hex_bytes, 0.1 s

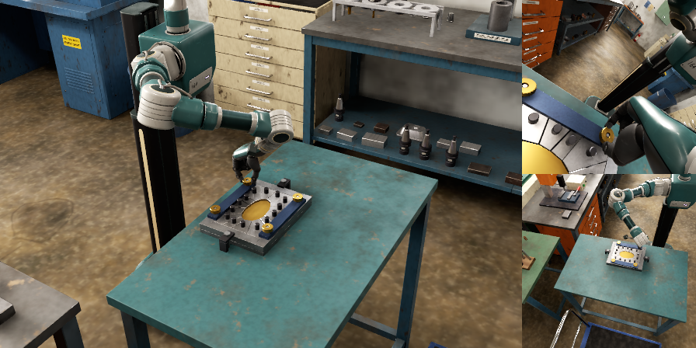R -65 936 1451, -1 100 0, -82 0 57, 9, tips 7 29 123, 16 63 125, 7 45 63, -10 43 56, -22 41 51. Base. Camera 993, -1 53 85, 100 3 0

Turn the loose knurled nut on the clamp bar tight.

7FC7FF7FF80B7EC827FFF800800800800800800800800800800800800800800800800800800
